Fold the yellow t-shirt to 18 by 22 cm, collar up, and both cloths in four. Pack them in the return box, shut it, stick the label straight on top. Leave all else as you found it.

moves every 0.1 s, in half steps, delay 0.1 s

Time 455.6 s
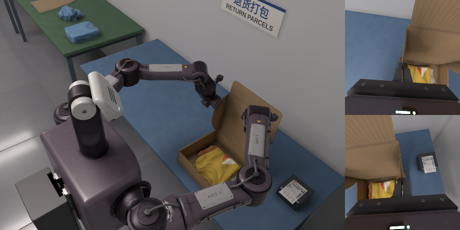C545 R604738449541587528556500417002e561673357 L560738506538587532565500424002e459671480

hold
hold
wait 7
R495498497
hold
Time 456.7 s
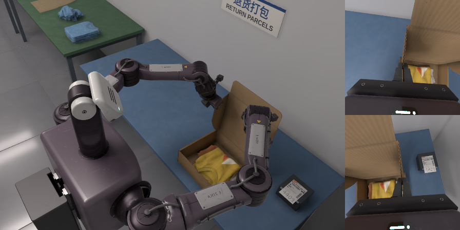C545 R604738449541587528556500417002e561673357 L560738507538587532565500424003e459671480

hold
hold
R493500496503500499500 L494500494501500498500
R490500493505500496500 L490500491503500495500
R488502489504500493500 L486502488504500493500
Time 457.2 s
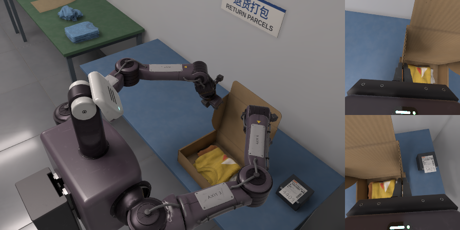C545 R603738449541587528556500417002e561673356 L560738506538587533565500424003e459671481

R485504487507500493500 L483504486506500492500
R481506485509500490500 L480506484508498488500
R478508483509500490500 L478508483509498487500e470508516
R478510483509500490500e506506473 L478508483508500488500
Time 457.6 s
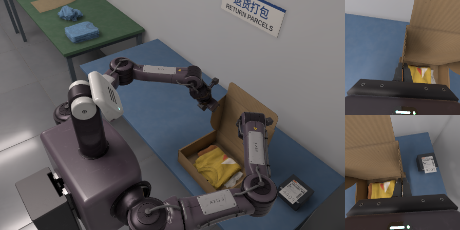C545 R600740447547582533557501418003e563675350 L557740504543582537565500424003e452673484

R478510483511500488500 L478508483509500487500
R477510484511500488500 L478510483509500487500
R477512484509500490500 L478512483508500488500
R480512484509500490500 L480512484508500488500
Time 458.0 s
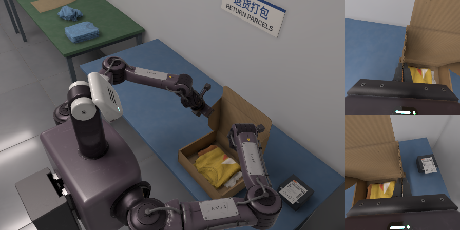C545 R596742443554575538557501418003e565677342 L552742500551575543565499424003e444675488

R480514484511500488500 L481512482511500488500
R480516484511500488500 L481514482511500488500
R480516484509500490500 L481514485509502487500
R481518485509500490500 L481516485508502488500
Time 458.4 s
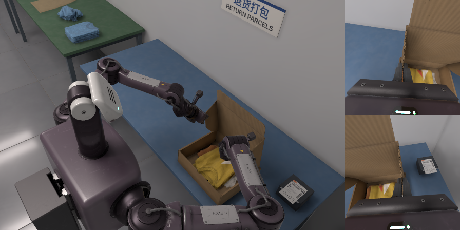C545 R592745440561566544557502418003e566680336 L548745497558566548565498424003e437678489

R480518487509500490500 L481516485508500488500e486504503
R481520485509500490500 L481518485508500488500
R483520486509500490500 L483516486509500490500
R485518490508500491500 L487516487509500490500
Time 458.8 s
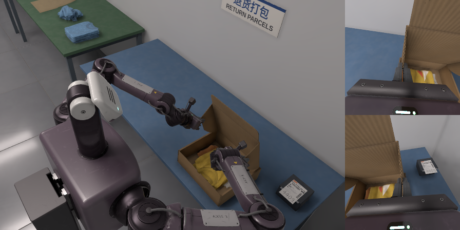C545 R588749437567556548557503418003e566681332 L544749494564556552565497424003e433679490

R487516491507498493500 L490514491507500490500
R491512492503498495500 L491510492504500493500
R494510494502500497500 L493506493502500497500
R495506497 L496504495501500498500
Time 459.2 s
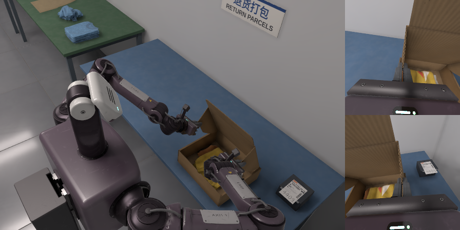C545 R585752435571548551557503418003e566680332 L541752492567548556565497424003e432680490

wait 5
L500500500
hold
hold
hold
Re499524487
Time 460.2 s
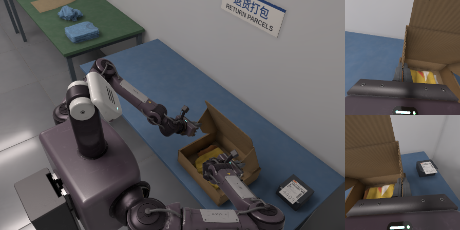C545 R584753435572547551557503418002e566680333 L541753492568547556565497424003e432680490

Re497546472
Re492560466
Re489560466
Re486558471
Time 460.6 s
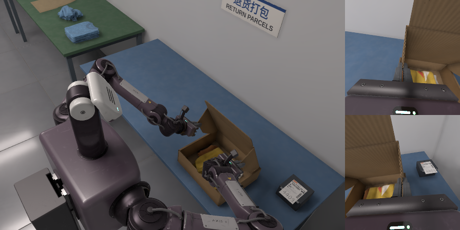C545 R584753435572547551557503418003e565688328 L541753492568547556565497424003e432680490

Re484558474
Re481558475
Re477558480
Re473558482
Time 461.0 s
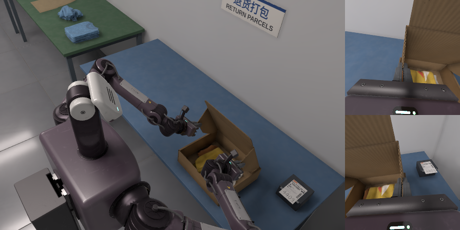C545 R584753435572547551557503418002e562700322 L541753492568547556565497424003e432680490

Re470560484
Re467560488
Re465562491
Re461562493
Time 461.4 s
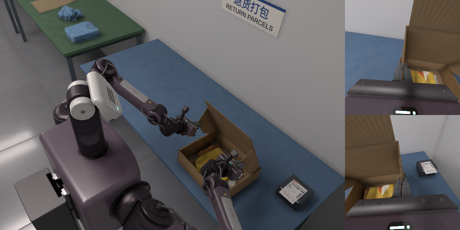C545 R584753435572547551557503418002e556712318 L541753492568547556565497424003e432679490

Re455562496
Re450562500
Re446562505
Re442560507
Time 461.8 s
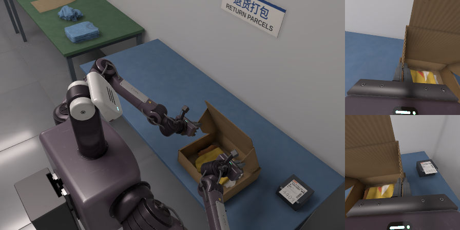C545 R584753435572547551557503418002e547724317 L541753492568548556565497424003e432680490

Re434560511
Re428558517
Re425556522
Re433544520 L498500496
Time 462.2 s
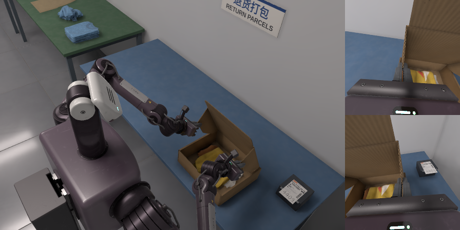C545 R585753435572548551557502418002e534736320 L541753492568548556565497424003e432680490

R496504495503500499500 L496504495501500498500
R493508493505500496500 L496508492503502495500
R491512492506500494500 L492512490506502492500
R488516489507500493500 L491516489508500491500e518508495
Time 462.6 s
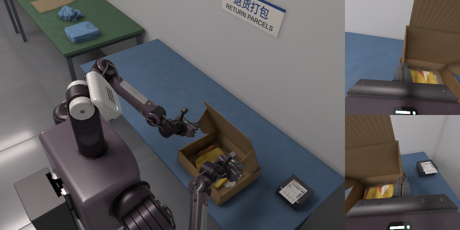C545 R584754434573545552557503418003e526741321 L540754491569545556564497424003e433679490

R485520490509498490500 L486520488509500490500e525516495
R483522489509498490500 L485522490508500488500e530514491
R483522489509500490500 L486522488508500488500e538520490
R485524490509500490500 L486524488509500490500e543526486
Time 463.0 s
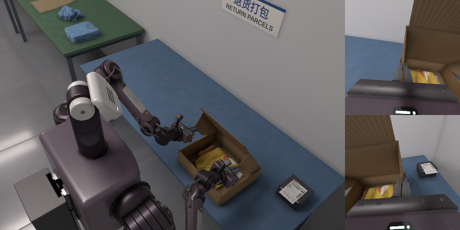C545 R581758432576536555557503418003e524742317 L538758489573536559564496423003e438680489

R488522492509500490500 L488522489509500490500e543530483
R490518493507498493500 L491516492507500490500e529534486
R492512494505498496500 L492512494504500493500e514530490
R493508496504500498500 L495506497502500497500e503522495
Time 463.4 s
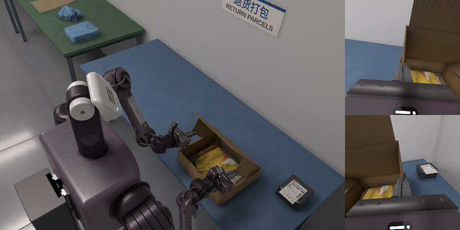C545 R579763431579525556557504418003e521743315 L535763487575525561564496423003e447686485

L498502496e498512499
hold
hold
hold
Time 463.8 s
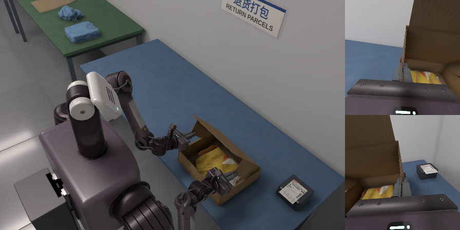C545 R578764430579523556557504418003e521743315 L535764487576523561564496423003e448689485

hold
L498498499500500500521
hold
hold
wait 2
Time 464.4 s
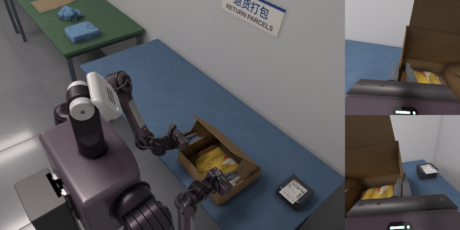C545 R578764430579523556557504418002e521743315 L535764487576523561564496423023e448689485

hold
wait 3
L487496491e494506501
L476490482e489512502
L466484475502500501500e482508505
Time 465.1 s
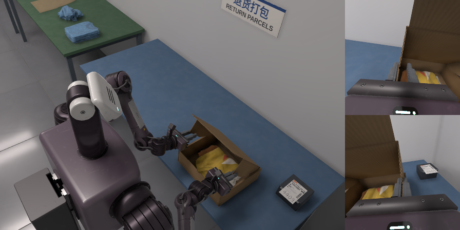C545 R578764430579523556557504418002e521743315 L533764486576524561564496423024e448689485

L461478471499502504500e473508508
L462474474498508513500e442484521
L465470476497516522500e405462530
L470468477495520525500e383458527
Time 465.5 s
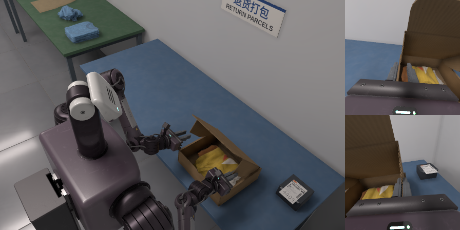C545 R578764430579523557557504418003e521743315 L526759481576530558560500420024e440689487

L474468478494520527500e376464515
L479466481494520527500e381470501
L481466485495520525500e398480494
L485468487495520525500
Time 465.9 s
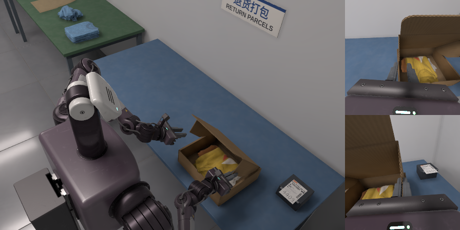C545 R578764430579523556557504418003e521743315 L521751477576548544547507412024e415681491

L488468489495522528500
L491468492500522529500
L496466492504522527500
L503462488506524526500
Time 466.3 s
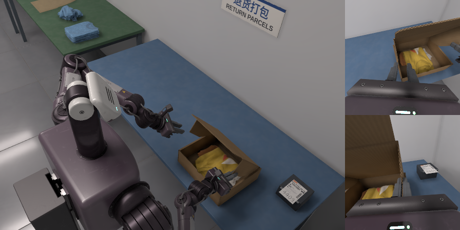C545 R578764430579523556557504418002e521743315 L519744475571563531530513406024e404675490

L506460485509526526500
L507460483508526524500
L508460481508526524500
L509458480509524523500
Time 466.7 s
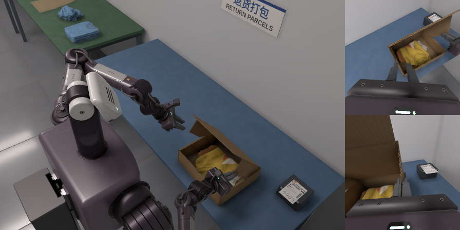C545 R578764430579523556557504418002e521743315 L520735472564574522507522403024e409668490

L508460477509524523500e548456496
L511462476509526523500
L511464476509526523500
L510468478509524523500
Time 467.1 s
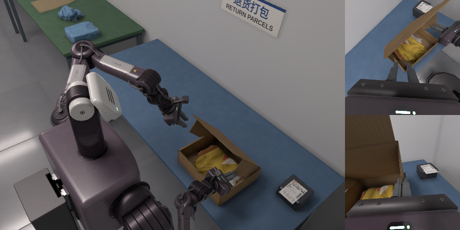C545 R578764430579523556557504418002e521743315 L522726467554583515484528405024e418659490

L509472480509524523500e551458486
L511476481509526523500e548456482
L515478486508528520500e547464481
L519482489509528518500
